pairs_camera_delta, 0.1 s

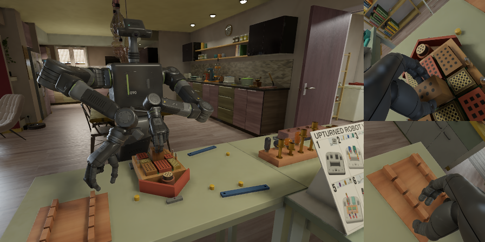R -253 204 641, 0 96 26, -73 18 -66, 35, tips 15 22 124, 24 72 125, 7 72 125, -10 40 66, -21 39 60. L -113 124 886, 2 97 26, -40 -23 89, 35, tips 15 -20 124, 24 -70 125, 6 -70 125, -10 -42 56, -22 -42 51. Base. Camera 462, -1 -97 -26

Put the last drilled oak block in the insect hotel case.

R: rotation rx=+0.0 ry=+0.0 rz=+0.1 grip=+1 thumb thumb_x=+0 thumb_y=+1 thumb_z=+0 index index_x=+0 index_y=+0 index_z=+0 middle middle_x=+0 middle_y=+0 middle_z=+0 ring ring_x=+0 ring_y=+0 ring_z=+0 little little_x=+0 little_y=+0 little_z=+0 | L: position x=+2 y=+6 z=-1 rotation rx=-0.1 ry=+0.1 rz=-0.3 grip=-15 thumb thumb_x=+1 thumb_y=-14 thumb_z=-3 index index_x=-1 index_y=+8 index_z=-2 middle middle_x=+0 middle_y=+7 middle_z=-2 ring ring_x=+0 ring_y=+0 ring_z=+0 little little_x=+0 little_y=+0 little_z=+0 | base forward=+0 left=+0 turn_left=+0.0
